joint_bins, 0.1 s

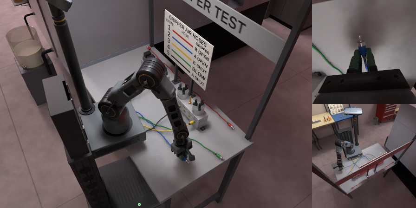R joints 44 32 130 -30 11 63, 310 -266 50, 5 -17 -98, -98 -20 -1, 16. Torso joints 583. Base. Camera -90 -847 1227, 27 61 -75, 91 -41 0

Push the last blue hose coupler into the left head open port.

124 124 127 141 131 105 1 128 128 128 128
